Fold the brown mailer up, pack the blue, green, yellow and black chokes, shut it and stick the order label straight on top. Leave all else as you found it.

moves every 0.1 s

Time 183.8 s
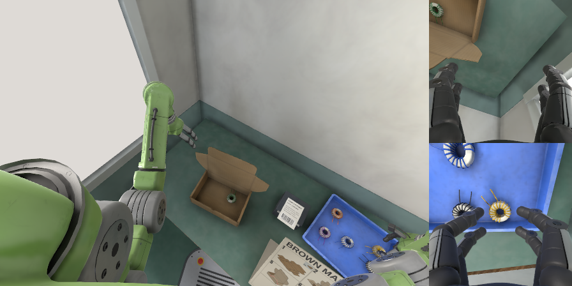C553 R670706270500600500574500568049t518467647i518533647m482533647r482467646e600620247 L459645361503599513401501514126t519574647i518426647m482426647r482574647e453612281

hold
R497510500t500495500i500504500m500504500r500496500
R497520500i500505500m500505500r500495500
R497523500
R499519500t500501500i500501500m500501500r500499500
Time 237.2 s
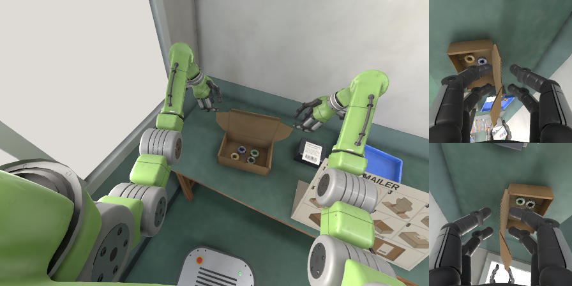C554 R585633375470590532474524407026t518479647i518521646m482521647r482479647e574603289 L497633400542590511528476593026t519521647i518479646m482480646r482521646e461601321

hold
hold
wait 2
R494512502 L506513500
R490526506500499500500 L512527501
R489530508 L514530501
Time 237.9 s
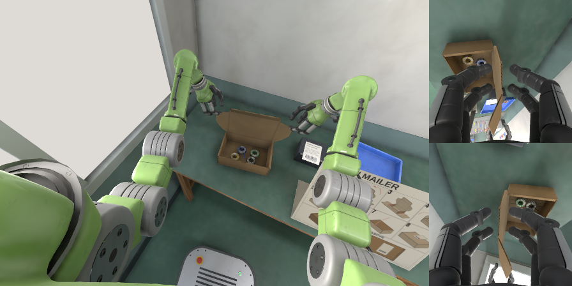C554 R582641378470590531475524406026t518479647i518521646m482521647r482479647e573606289 L501640401542590511528476593026t519521647i518479646m482479646r482521646e462604321

R491525508 L512525502
R492522506 L510523501
R493519505 L509520500
R496511502 L506511499
R498503500
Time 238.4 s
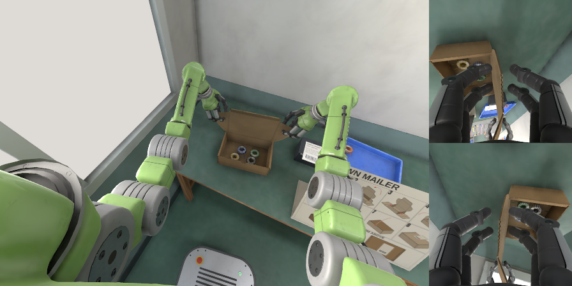C554 R579650381470590531475524406026t518479647i518521646m482521647r482479647e571609290 L505650402542590511527476593026t519521647i518479646m482479646r482521646e465608320

hold
Rt500503500i500498500m500497500r500503500 Lt500497500i500503500m500502500r500498500
Rt500505500i500496500m500495500r500505500 L499499499t500495500i500505500m500504500r500495500
Rt500505500m500495500r500505500 Lt500495500m500504500
Rt500505500i500496500m500495500r500505500 Lt500495500i500505500m500504500r500495500
Rt500505500i500496500m500495500r500505500 Lt500495500i500505500m500504500r500495500
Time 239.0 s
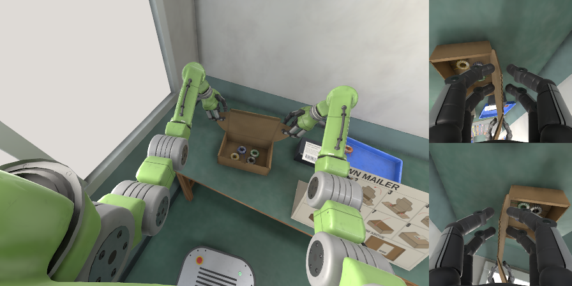C554 R579650381470590531475524406017t518484647i518517646m482516647r482484647e571609290 L505650402542590511527476593016t519516647i518484647m482483646r482516646e465608320

Rt500505500i500496500m500495500r500505500 Lt500495500i500505500m500504500r500495500
Rt500505500i500496500m500495500r500505500 Lt500495500i500505500m500504500r500495500
Rt500505500i500496500m500495500r500506500 Lt500495500i500505500m500504500r500495500
Rt500505500i500496500m500495500r500506500 Lt500495500i500505500m500504500r500495500
Rt500505500i500496500m500495500r500506500 Lt500495500i500502500m500505500r500495500
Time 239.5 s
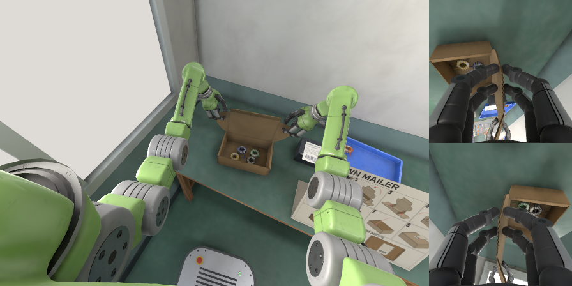C554 R579650381470590531475524406004t518491647i518512646m482510647r482490647e571609290 L505650402542590511527476593003t519508647i518490647m482488646r482510647e465608320

Rt500501500i500499500m500498500r500503499 Li500500499m500505500r500500499
Rt500503498i500493497m500493496r500508496 Lt500500499i500500499m500505500r500501499
Rt500508495i500487493m500486492r500514492 Lt500498499i500504499m500501500r500497499
Rt500511494i500483492m500482491r500519490 Lt500493497i500511496m500507496r500489496
Rm500484492 Lt500488495i500517493m500513493r500483493
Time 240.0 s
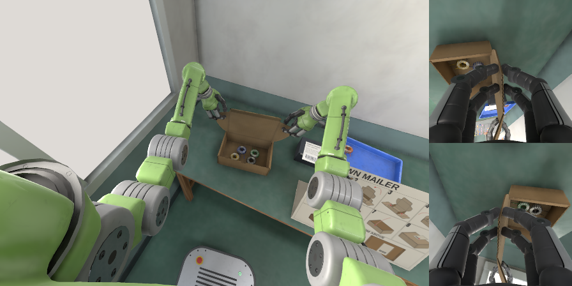C554 R579650381470590531475524406000t518495645i518509645m482507646r482493646e571609290 L505650402542590511527476593000t519505647i518490647m482493646r482508646e465608320

Lt500486494i500520491m500517491r500480491
hold
L499498498t500488494r500482491
R500497498 Li500519491
hold
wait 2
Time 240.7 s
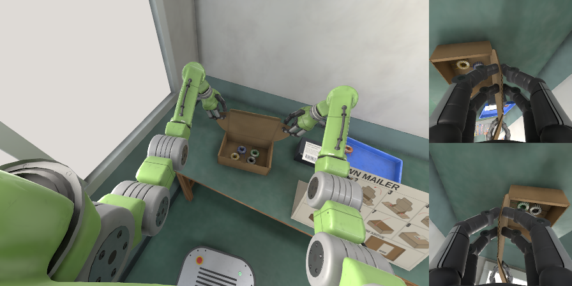C554 R579650380470590531475524406000t518495646i518509645m482507646r482493646e571609290 L505650402542590511527476593000t519504647i518491647m482493646r482507646e465608320

R499498496500508501500 L499499496499492498500
R497499493500516503500 L499499493498484497500
R496499491500519505500 L498499490497481496500
R495498491499519505500 L499498490497481496500
R495499492499519505500e494513490 L500499491497481496500e500504493
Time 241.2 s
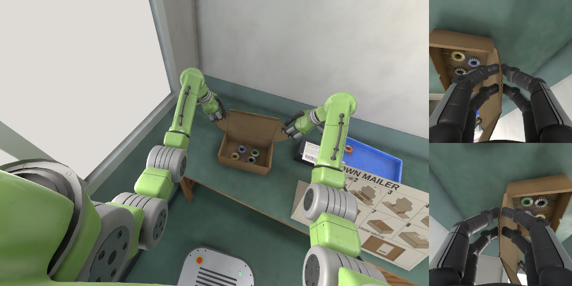C554 R578650378474589538448520417000t518494646i518508645m482508646r482494646e568614284 L504650399542588519499479598000t519505647i518492646m482492646r482506646e464613314

R495500493499520505500e497508495 L501500491496481496500e500510487
R494500494499520505500i500487494m500483491e493511490 L502501491497480496500e500507494
R493500494500520505500e496506495 L503500491497480496500e502511486
R493499494500519505500e492508489 L503500491497481496500i500517492m500518490
R492499494500519504500e491507490 L504499491497481497500
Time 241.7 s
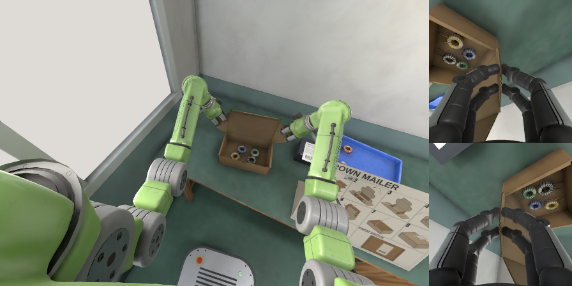C554 R576651375482588544421514441000t518494646i518508645m482508646r482494646e564620278 L505651396539588528464486592000t519505647i518492646m482492646r482506646e464618306

R492499495499520504500e491507493 L504499492497480497500
R492499496499520505500 L505499492498480496500
R491500497499519504500 L505500493497481497500
R491499497499519504500 L506500493497481497500
R491499497499520504500 L506499493498481497500
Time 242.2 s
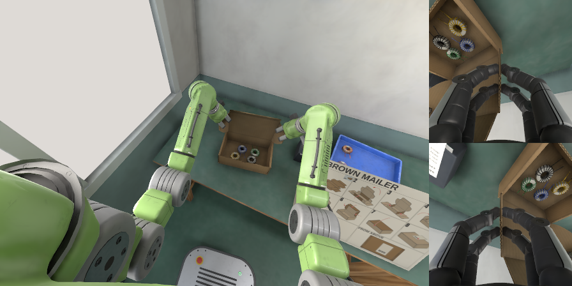C554 R572651373493588547404507472000t518494646i518508645m482508646r482494646e559623274 L507651392530588536433493574000t519505647i518492646m482492646r482506646e466621300

R491499498499520503500 L507499493498480497500
R491498498499520503500 L507499494497480498500
R491499499499520503500 L507499494497481498500
R491499499499519503500 L507500495498481498500
R491499499499519502500 L507500495498480498500
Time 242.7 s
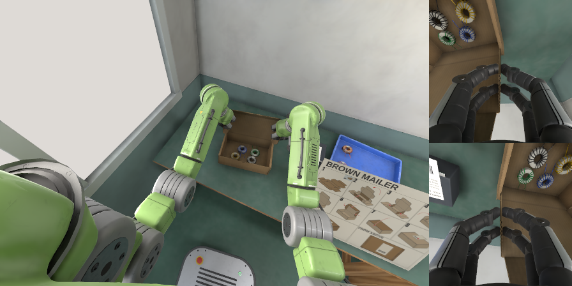C554 R568651373505589545400502508000t518494646i518508645m482508646r482494646e555623273 L510651390519589541411498545000t519505647i518492647m482492646r482506646e469621297

R491499499500520502500 L508499494499480498500
R491499499501520502500 L507500493500481498500
R490501497503519501500 L506502491502481498500
R490503494506518500500 L505504489505482497500
R491506488511513499500 L502507485510488495500
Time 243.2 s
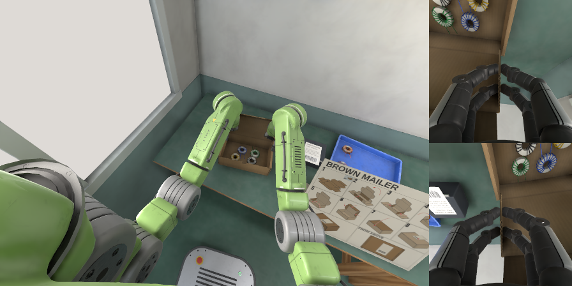C554 R564653372519587546409498541000t518494646i518508646m482508646r482494646e550624271 L513652387508587549401501513000t518505646i518492647m482492646r482506646e473622292

R492509483516507497500 L498510481515494494500
R493513479519502495500 L495513479519498494500
R493515479519499494500 L494516480520500494500
R495518480519498494500 L494519481520502495500
R496520482519497493500 L493521482520503496500
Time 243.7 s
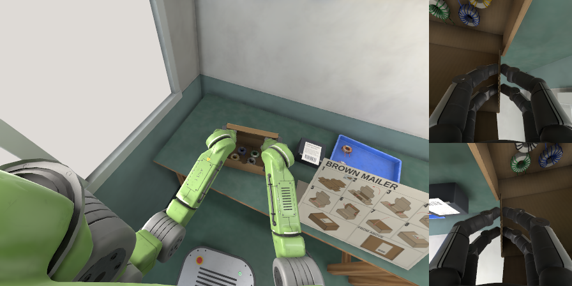C553 R562659364527565571409492542000t518494646i518508646m482508646r482494646e548637248 L511659379515565575401508513000t518505646i518492647m482492646r482505646e462635271

R497522483519496492500m500482491r500516492 L493523483520504497500
R497520484517496493500 L493522484519504497500
R497513489511497496500 L496515489512503498500
R498505495
hold
